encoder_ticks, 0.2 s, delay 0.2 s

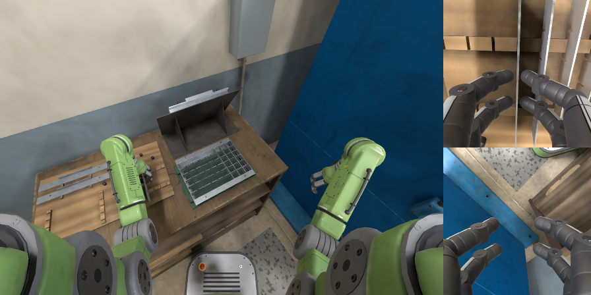R joints 35 -16 57 75 110 159 -2, 385 -410 107, 0 0 -100, 22 97 0, 40, tips 18 -28 146, 18 28 147, -18 28 147, -18 -28 147. L joints 23 0 28 83 122 145 35, 450 367 42, 0 0 -100, -44 90 0, 7, tips 19 12 146, 18 -12 147, -18 -12 147, -18 12 146. Torso joints 790. Base. Head 0 53. Camera 97 9 769, 60 0 -80, 0 -100 1
2449,1863,2699,2906,3298,3862,2021,40,18,-28,146,18,28,147,-18,28,147,-18,-28,147,2315,2048,2369,2991,3436,3695,2447,7,19,12,146,18,-12,147,-18,-12,147,-18,12,146,790,0,0,2048,2048,2656

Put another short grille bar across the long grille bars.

2448,1863,2699,2906,3298,3862,2021,40,18,-28,146,18,28,147,-18,28,147,-18,-28,147,2315,2046,2366,2995,3439,3690,2450,2,19,8,146,18,-7,147,-18,-7,147,-18,7,146,790,0,0,2048,2048,2656
